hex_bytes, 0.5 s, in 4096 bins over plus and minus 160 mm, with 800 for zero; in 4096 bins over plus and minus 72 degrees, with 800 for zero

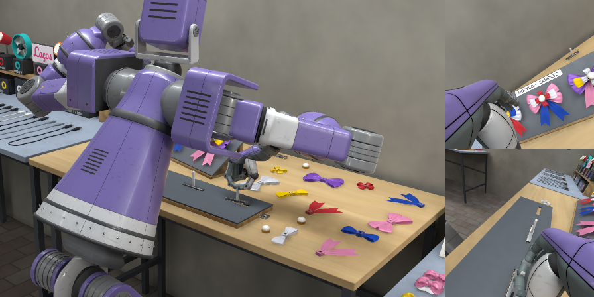R 57 642 1558, -17 95 -27, -79 4 61, 0, tips 19 36 106, 19 53 108, 7 45 63, -10 44 56. L -249 440 1902, 0 100 0, -62 0 -79, 96, tips 15 12 123, 21 -106 124, 4 -106 125, -13 -107 122. Base. Camera 690, 1 32 95, 100 -3 0

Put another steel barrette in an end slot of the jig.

8147DE83774F7827CDFEF7EE7FA805800800800800800800800800800800800800800800800000800800800800800800800800800800800800800800800
